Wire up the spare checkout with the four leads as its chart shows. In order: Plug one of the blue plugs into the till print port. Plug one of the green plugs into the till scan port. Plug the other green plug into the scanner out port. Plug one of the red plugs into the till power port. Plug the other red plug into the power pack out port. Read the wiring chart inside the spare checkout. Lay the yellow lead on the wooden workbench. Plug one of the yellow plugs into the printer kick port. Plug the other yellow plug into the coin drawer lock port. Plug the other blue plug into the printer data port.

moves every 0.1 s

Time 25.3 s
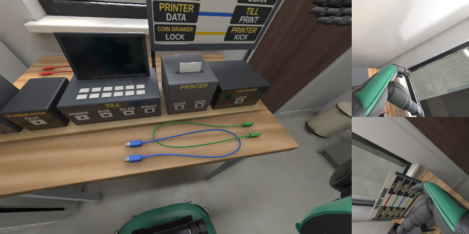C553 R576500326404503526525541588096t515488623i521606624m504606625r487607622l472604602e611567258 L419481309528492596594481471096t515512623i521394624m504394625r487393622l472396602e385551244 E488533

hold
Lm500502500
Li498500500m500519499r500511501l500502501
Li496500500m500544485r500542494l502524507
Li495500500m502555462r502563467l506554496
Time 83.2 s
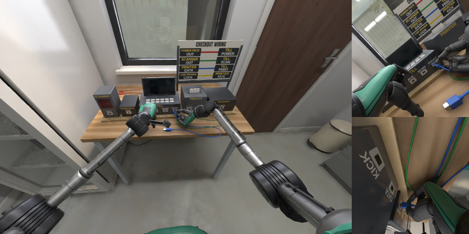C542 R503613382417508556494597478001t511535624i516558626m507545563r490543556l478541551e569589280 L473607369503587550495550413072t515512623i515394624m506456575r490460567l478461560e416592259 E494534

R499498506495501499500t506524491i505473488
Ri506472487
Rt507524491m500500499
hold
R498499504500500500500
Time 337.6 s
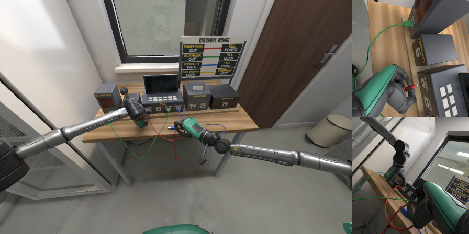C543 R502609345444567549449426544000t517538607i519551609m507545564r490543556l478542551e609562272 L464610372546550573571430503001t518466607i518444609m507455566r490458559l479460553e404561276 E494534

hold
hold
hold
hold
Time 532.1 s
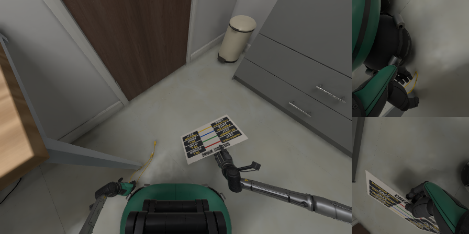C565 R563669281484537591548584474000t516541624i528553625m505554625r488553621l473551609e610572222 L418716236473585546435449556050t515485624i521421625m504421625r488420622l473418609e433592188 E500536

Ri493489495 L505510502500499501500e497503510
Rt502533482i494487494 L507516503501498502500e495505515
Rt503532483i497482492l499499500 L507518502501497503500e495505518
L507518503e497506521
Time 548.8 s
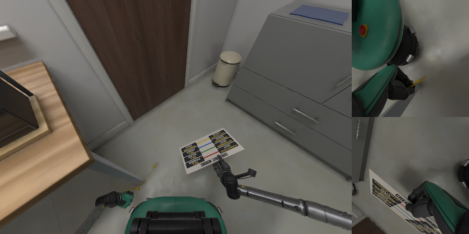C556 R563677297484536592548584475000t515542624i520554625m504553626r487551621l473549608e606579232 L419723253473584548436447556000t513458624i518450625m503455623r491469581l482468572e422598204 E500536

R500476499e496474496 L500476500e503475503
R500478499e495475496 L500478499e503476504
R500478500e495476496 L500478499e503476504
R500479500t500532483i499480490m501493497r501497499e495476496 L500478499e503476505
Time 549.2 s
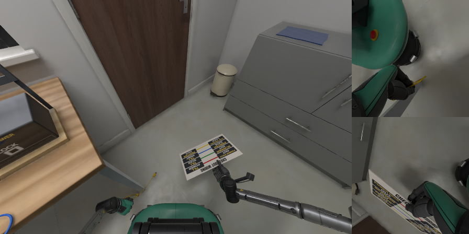C552 R563681303484536592548584475000t515541624i520554625m503553625r487551621l473549608e605582237 L419727259473584548436447556000t513458624i518450625m503455623r491469581l482468572e423602211 E500536

R500477499e495475496 L500477500e503475505
R500477499e495475496 L500477499e503475505
R500477499i498481491m500493496l501500500e495475496 L500477499499500500500e504475505
R500479499e495476497 L500478498e504476506
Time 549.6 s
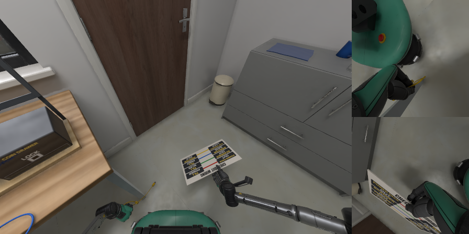C548 R563684309484536592548584475000t515541624i522554625m504553626r488552621l473549608e603585241 L419731265473584548436448556000t513458624i518450625m503455623r491469580l482468572e424604219 E500536

R500478499i498482492e496476497 L501478499e503476505
R500479499t500533483i497484493m501494497e496477497 L500479498e503476506
R500479499i498481491l499500500e496477496 L500478498e503476505
R500478499499500500500i500478489e496476496 L500478498e503475505
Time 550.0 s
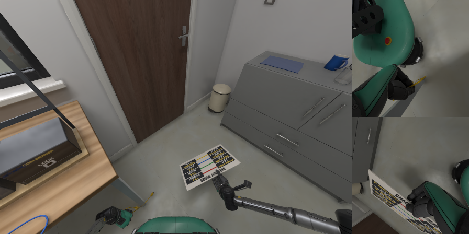C546 R563688314484536592548584475000t515541624i523554626m504554625r488552621l474549608e601587245 L419734270473584548436448556000t513458624i518450625m503455623r491469580l482468572e426606226 E500536

R500478499i497483492m501493497l501500500e496476497 L500478498499500500500e504475506
R500481498t501532483i498482491l501499500e495478497 L500480498e506476511
R500486498i497483492l501499500e492481497 L500485498e511475525
R500491499e494487498 L501491498e509482522
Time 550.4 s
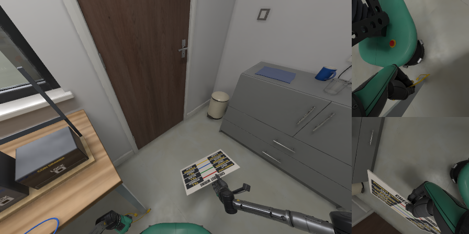C543 R563691318484537591548584474000t514541624i519555625m504554626r488552621l474549609e599589249 L419737274474584547436448556000t513458624i518450625m503455623r491469581l482468572e428607236 E500536

R500497499i500478489m500492496l499500500 L501496499e504491512
L500500498499500500500e500500501
Le499501499
Ri498482492m501493497l501499500
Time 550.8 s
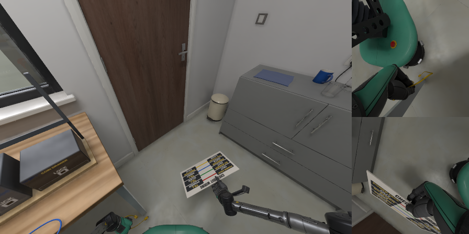C543 R563693318484537591548584474000t514541624i522554625m503553625r488552621l473550609e598590249 L419738274474585546436449557000t513458624i518450625m503455623r491469580l482468572e430607240 E500536

R500498501500500500500
hold
Rt503532483i501478489l499500500 B497499503
Ri501477488 B487497513
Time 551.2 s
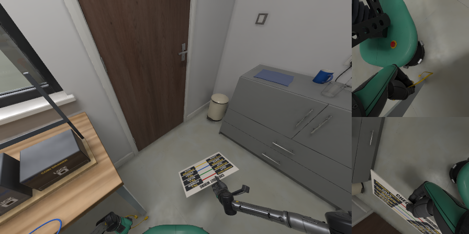C543 R563693318484538591548584474000t513542624i518555625m504554626r488551621l474549609e598590249 L420738274474585546436449557000t513458624i518450625m503455623r491469580l482468572e430607239 E500536

B472494528
Ri499480490l501500500 B457490542
Ri498483492 B447487552
B440485559
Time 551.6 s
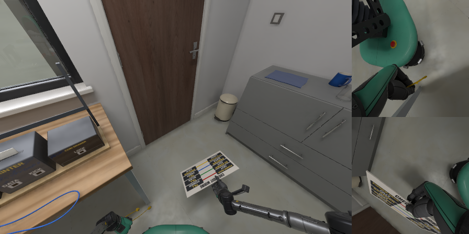C543 R564693318484538591548584474000t514541624i521554625m504553626r488552621l474550609e598590249 L420738274474585546436449557000t513458624i518450625m503455623r491469580l482468572e430607239 E500536

R501499499 L500499501501500500500 B438484562
Rt504532483i501479489l499500500 B440484560
B447486553
B456490543
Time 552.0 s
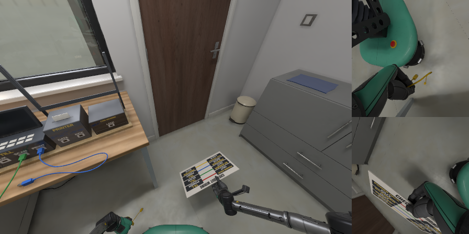C542 R563693319484537591548584474000t514541624i520554625m504553626r488552621l473549609e598590250 L419738275474584547436448556000t513458624i518450625m503455623r491469580l482468572e429607240 E500536

Ri500481491 B470494530
L500501501 B485497515
hold
Ri500480490m500492496
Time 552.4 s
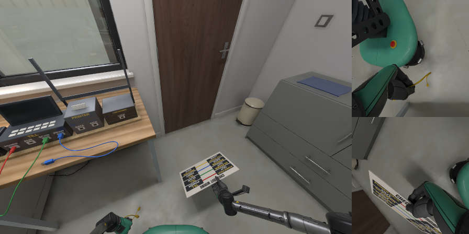C542 R563693319484537591548584474000t514541624i519554625m504554626r488552621l473549609e598590250 L419738275474584547436448556000t513458624i518450625m503455623r491469580l482468572e430607240 E500536

hold
hold
Ri498482492m501494497r500496498
hold
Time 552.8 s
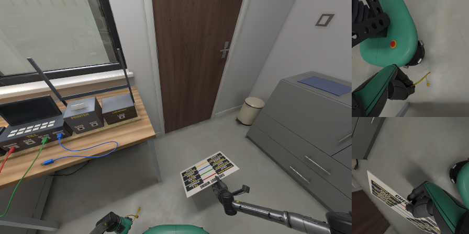C542 R563693319484537591548584474000t515541624i523554625m503553625r488552621l473550609e598590250 L419738274474584547436448556000t513458624i518450625m503455623r491469580l482468572e430607240 E500536

Rt503533483i497485493l501499499
Ri494489495
hold
Ri496483492l499500500
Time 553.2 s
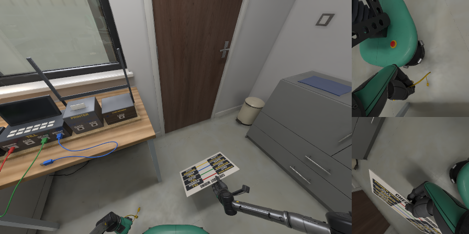C543 R563693318484538591548584474000t515542624i522556626m503554625r487551621l474549608e598590249 L419738274474584547436448557000t513458624i518450625m503455623r491469580l482468572e430607240 E500536

Rt502531484i498479491m501493497
Ri499477489
R500498500499502501500i502475487r501498499 L500499500
R501495500495506503500i500477489 L500497501
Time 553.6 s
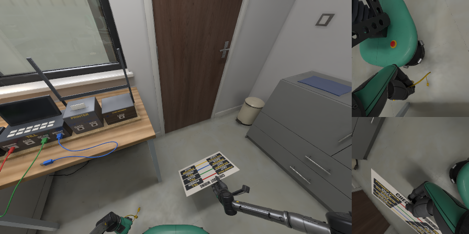C543 R563693318485538591547584473000t515542624i522555625m503554626r487551621l473549608e598590249 L419738274474584547436448556000t513458624i518450625m503455623r491469580l482468572e429607239 E500536

R502492501492510505500i498481491l501500500 L500494502500501500500
R502490502490513507500 L501491503499501500500
R502489502489514508500 L502488503499502500500
R503489502488514508500i499479490m501492496l499500500 L502484504499502501500
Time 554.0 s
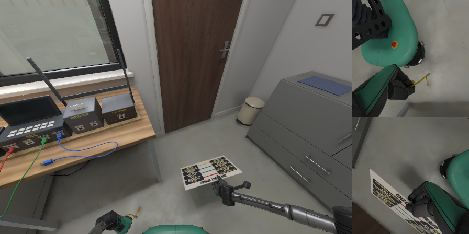C543 R565690319495549587534583456000t515542624i520555625m503554626r488551621l474549608e601587252 L420735275474585546437449558000t513458624i518450625m503455623r491469580l482468572e427607233 E500536

R503489502488514508500 L503481505499502501500
R503489502488514508500 L503479506498503501500
R504489502488514508500i498481491 L503476508498503501500
R503489503488514508500 L503473508498504501500
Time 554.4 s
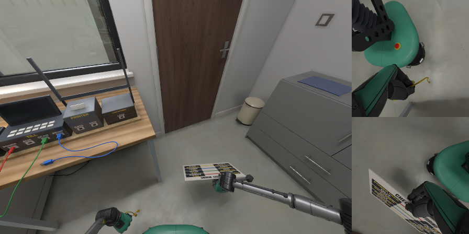C543 R566686319505563578515577437000t515542624i522555625m503554625r488552621l473549609e603583254 L421727277475585545440449562000t513458624i518450625m503455623r491469580l482468572e422606224 E500536

R504489503488514507500 L504469509497504501500
R504490503488514507500t501532483i497483492l501499500 L505467510497504501500
R504490503488514508500 L505465512497505502500
R503489503488515508500 L506464512498505502500
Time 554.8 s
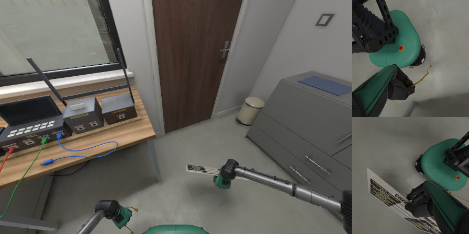C543 R568682319512575565494565425000t516541624i525554625m503553625r488552621l473549609e603581257 L423714281476587543444451567000t513458624i518450625m503455623r491469580l482468572e416604219 E500536

R504489502488515507500i495485493 L507463513498506502500
R504490503489514507500 L508464513498506501500
R504490503489514508500 L509465514499506501500
R504490503488514508500i497480491l499500500 L510466514499506502500e495498501
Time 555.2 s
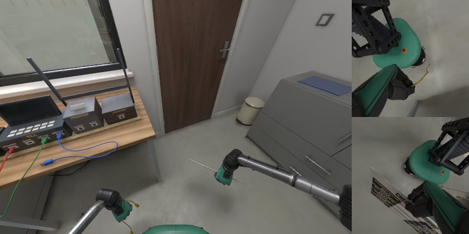C543 R570679319515586549472551419000t516542624i522555626m503553625r488551621l473549609e603579259 L426700286477587543451451572000t513458624i518450625m503455623r491469580l482468572e411602218 E500536

R505490503488514508500 L513467514500507502500e497499502
R505490503488514508500t500531484l501500500 L514468515501507501500e497499503
R505490503488514507500i496482491 L515468515502508501500e496499505
R504490503488514507500 L516469515502508501500e498499506
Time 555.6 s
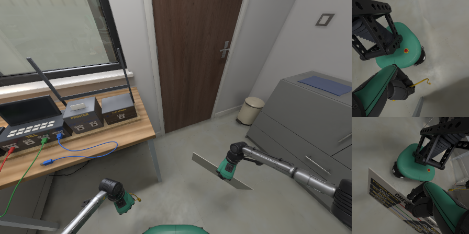C543 R571675320513594531451533419000t516541624i525554625m503553625r488552621l474550609e602579262 L432687292480586546459450576000t513458624i518450625m503455623r491469580l482468572e410601218 E500536

R505490503488514507500i495484492l501499499 L518470515503508501500
R505490503489514508500t499533483i492488495l502498499 L519471516504509501500e493497512
R506491502489514508500 L520473516504509501500e489496516
R505491503489515507500i495484493l501499499 L520473516504509501500
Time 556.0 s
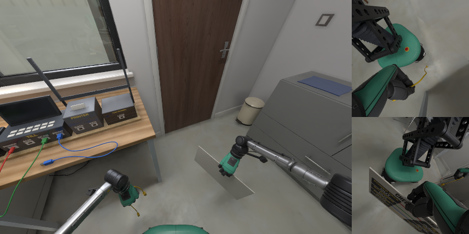C543 R573672320507599513433514427000t515542624i521556626m503553625r488551621l475549608e599579265 L439675299485584553470445578000t513458624i518450625m503455623r491469580l482468572e407600223 E500536

R504491505490515507500i498478489l498501500 L522473516505509501500
R504491507492517505500 L523473517505510501500
R504491508495518504500 L523474517506510500500e500500515
R504491510498519502500r500498499l502499500 L523474517506510500500e495497520
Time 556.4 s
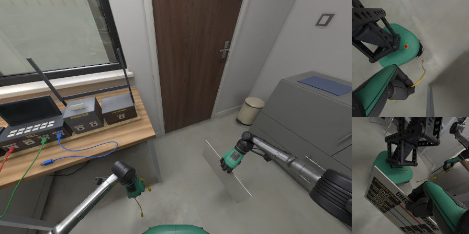C543 R574668322500600501418501443000t515543624i522556626m503553625r488551621l473550608e596579268 L449664305492580560481440577000t513458624i518450625m503455623r491469580l482468572e407600228 E500536

R503491511500520500500 L522474516506510500500e496497521
R502491512500520500500 L522474516505510500500
R502490512500520500500 L522474516505510500500e503499520
R502489512500520500500 L523474517506509501500e500495525
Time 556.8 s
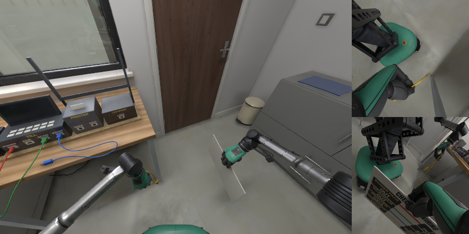C543 R575664327500600500405500468000t515543624i522556626m503553625r487551621l475550609e599579265 L458654312500575566491434575000t513458624i518450625m503455623r491469580l482468572e407599236 E500536

R503486511500520500500 L523474517506509501500
R503480509501520501500 L522474517506510500500
R505474508501520500500 L522474517505510500500e502495525
R505469506501520500500 L522474517505510500500e501493528
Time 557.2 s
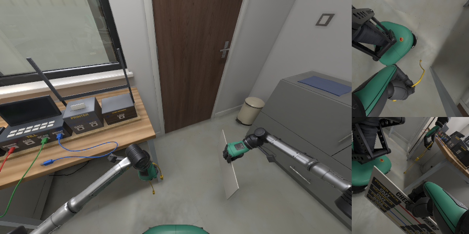C543 R577657331500600500400500495000t515543624i522556626m503553625r487551621l475550609e605576260 L467643319509569572501428570000t513458624i518450625m503455623r491469580l482468572e408598245 E500536

R505466506500520501500 L522474517506509500500e505494525
R505465506500520501500 L522474516506509500500e509496521
R506465506500520500500t500530485m502492496l502499499 L521472516506508500500e505491525
R505466505500520500500 L519472517505508500500e504489526
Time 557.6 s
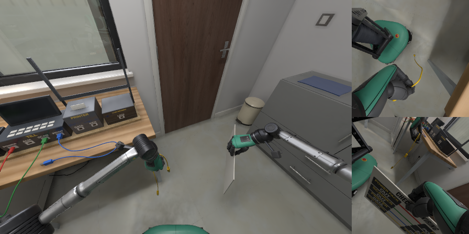C543 R579644333501600500403500523000t515542624i522556626m503553625r487551621l475550609e613569253 L477633326517564575510423563000t513458624i518450625m503455623r491469580l482468572e410595255 E500536

R505466504500520501500 L518471517505508500500
R505466503500520501500t500530484l500500499 L518471516505507500500
R506465501500520501500 L517470516506506499500e505488524
R506466500500519500500 L516469516506505499500e503485525
